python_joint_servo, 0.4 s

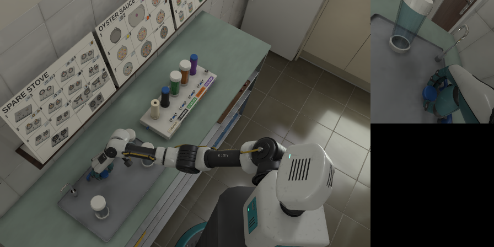R joints 43 13 43 38 -63 -54, 615 -286 34, 0 0 -100, 80 60 0, 32, tips 15 24 124, 24 71 125, 7 71 125, -10 40 63, -21 40 57. Torso joints 452. Base. Camera 342 289 1485, -5 -51 -86, -100 -3 8
arm.servo_j([0.749, 0.219, 0.757, 0.672, -1.091, -0.950])
arm.gripper.move(0.032)
arm.move_thumb(0.015, 0.024, 0.124)
arm.move_index(0.024, 0.071, 0.125)
arm.move_middle(0.007, 0.071, 0.125)
arm.move_ring(-0.010, 0.040, 0.063)
arm.move_little(-0.021, 0.040, 0.057)
torso.move(0.452)
base.move(0.000, 0.000, 0.000)

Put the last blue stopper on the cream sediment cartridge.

arm.servo_j([0.629, 0.337, 1.171, 0.729, -1.349, -0.777])
arm.gripper.move(0.017)
arm.move_thumb(0.015, 0.032, 0.123)
arm.move_index(0.023, 0.066, 0.125)
arm.move_middle(0.007, 0.066, 0.124)
arm.move_ring(-0.010, 0.040, 0.059)
arm.move_little(-0.021, 0.040, 0.054)
